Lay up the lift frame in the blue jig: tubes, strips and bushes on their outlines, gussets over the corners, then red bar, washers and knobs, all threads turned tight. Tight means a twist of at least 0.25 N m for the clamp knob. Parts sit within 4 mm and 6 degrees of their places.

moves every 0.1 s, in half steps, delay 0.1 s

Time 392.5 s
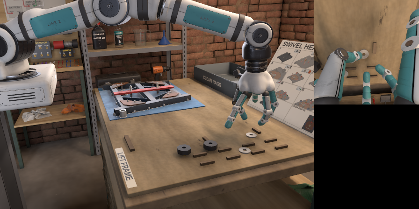C520 R575585438505600502576497435044t500470647i613463629m518524646r482525646l387464629e472499447

R494512501499542508500
R496514499499528504500
R496510499500514502500
hold
hold
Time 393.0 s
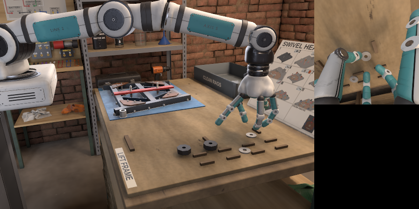C520 R575588437500600500555500416044t500470647i613463629m518524646r482525646l387464629e474508447

R494512501
R494528501
R494536501
R496534499
R496528499
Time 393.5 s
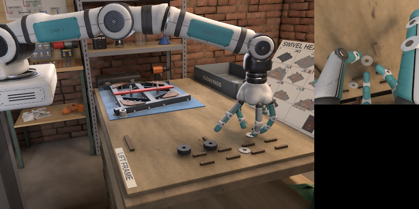C520 R574595438499600500555500416044t500470647i613463629m518524646r482525646l387464629e475510447

R498520500
R498510502
Rm500501501
Rr501500501
hold
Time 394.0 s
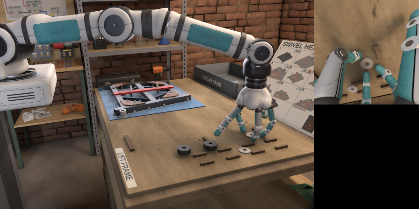C520 R574597437500600500555500417043t500470646i613463629m517523646r482524646l387464629e475512447

Rt500501501m499500501
R496512501500500500500t500504500m497497500r503497500
hold
R496512499t500505500m497496500r503496500
Rt500505500m498496500r503496500
Rm498496500
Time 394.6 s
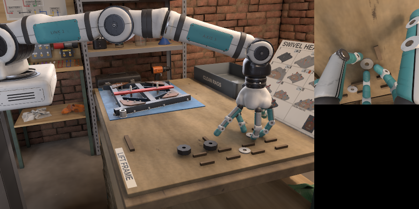C520 R574597438500600500555500417036t500474646i613463629m515520646r484521646l387464629e475512447

Rt500505500m497496500r503496500
Rt500505500m497496500r503497500
Rm497496500r503496500
Rt500505500m497496500
Rt500501500m499500500r501500500
Rt500506497i499500501m497497498r503497498l502500502
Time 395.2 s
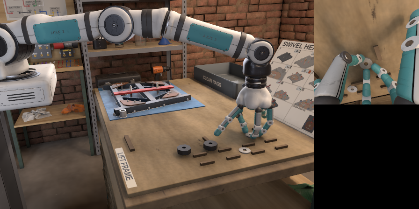C520 R574596438500600500555500417024t500480647i613463629m511515647r488517647l387464629e475512447

R496510499t500505497i498501502l504501503
R496502499t500506498i497501502m497495498r504495498l504501504
R496488499i498501502
R496472499t500503499i498500501l503501502
R496452501t500504498i497501503m497497498l501500501
